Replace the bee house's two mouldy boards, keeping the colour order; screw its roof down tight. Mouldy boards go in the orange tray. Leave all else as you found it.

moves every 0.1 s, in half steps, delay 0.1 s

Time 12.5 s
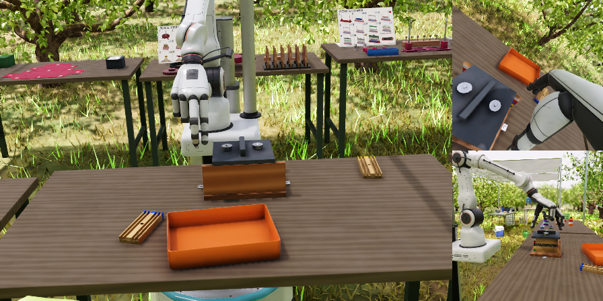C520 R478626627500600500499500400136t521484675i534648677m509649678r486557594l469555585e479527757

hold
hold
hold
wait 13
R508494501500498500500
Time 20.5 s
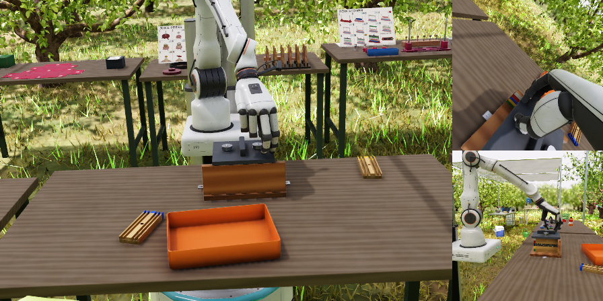C520 R523637623501600499524499403036t534544675i533600678m509600678r486557594l469555584e480526742

R463506489t483481502
R474506477t482497499
R491500474t493506499
R501498474t501512499
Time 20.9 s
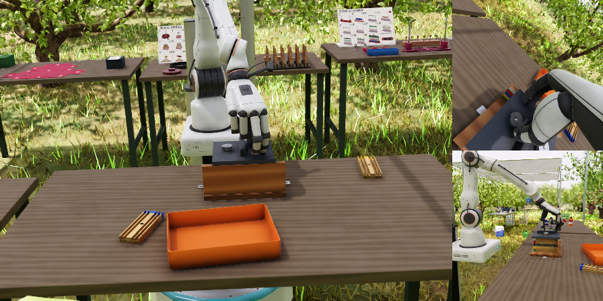C520 R516638621500600500524500403061t519519678i533600678m509600678r486557594l469555584e480527741

R510498477t505513499
R517498485t506510500
R524498492t507509500
R526498501t508506500
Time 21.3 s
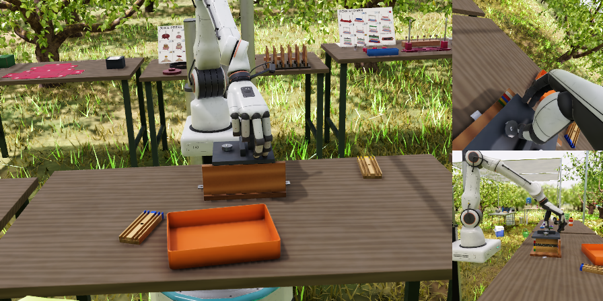C520 R518638616500600500525501403049t516530676i533600678m509600678r486557594l469555584e481527736

R526500513t508502500
R522500522
R511500530t505495501
R502500533t503493501
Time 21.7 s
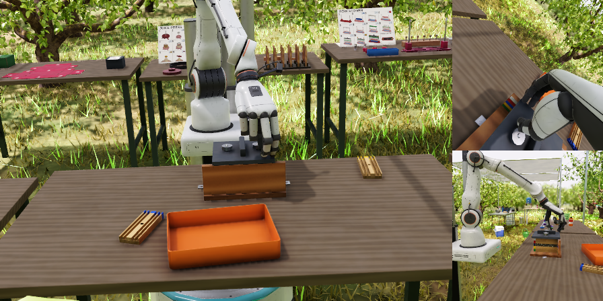C520 R524637617500600500525500403039t523540675i533600678m509600678r486557594l469555584e482527736

R490500531t501489502
R481502529t497485503
R472502521t493484503
R465502512t489482503
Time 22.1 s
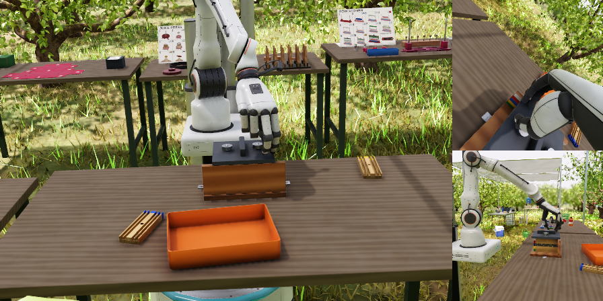C520 R524637622500600499525499403036t533543675i533600678m509600678r486557594l469555584e480527741

R463504501t486482502
R465506490t479487501
R476502477t483499499
R489498474t488506498
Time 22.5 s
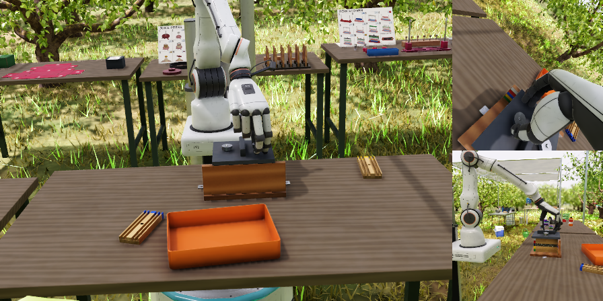C520 R517637623500600500524500403060t524520678i533600678m509600678r486557594l469555584e479526742

R501498474t497508499
R510500477t504509499
R519498485t506508500
R523498494t507506500
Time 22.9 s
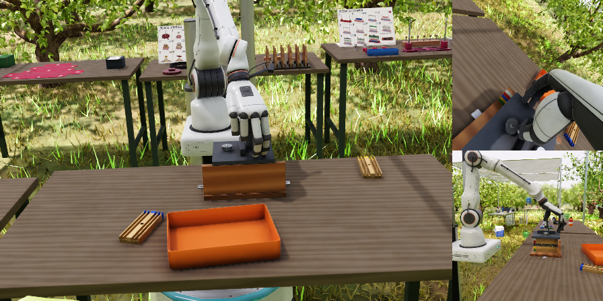C520 R517637616500600500525500403052t515527676i533600678m509600678r486557594l469555584e481527737

R526498503t508505500
R526500513t509502501
R520500522t509498501
R511500528t507495501
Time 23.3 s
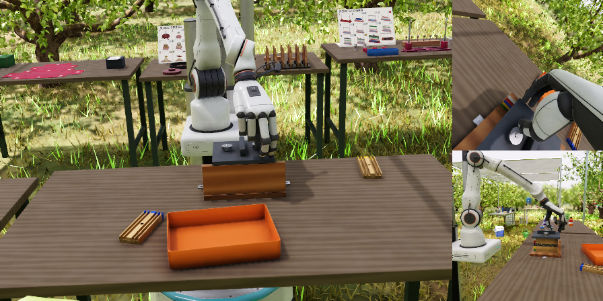C520 R522637615500600500525500403042t518538675i533600678m509600678r486557594l469555584e482527735

R500500533t504492501
R492502533t501489502
R480502531t497485503
R472502521t493484503
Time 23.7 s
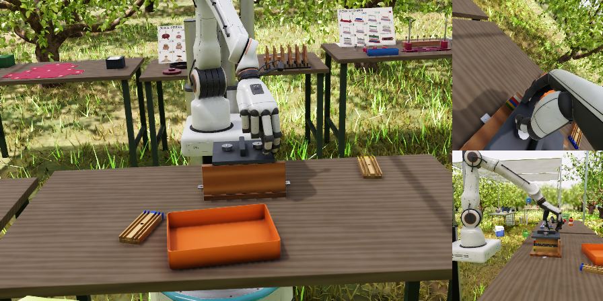C520 R524637621500600500525500403037t530542675i533600678m509600678r486557594l469555584e480527740

R465502512t489483502
R463504501t487484502
R466504488t481493500
R478500476t485503499
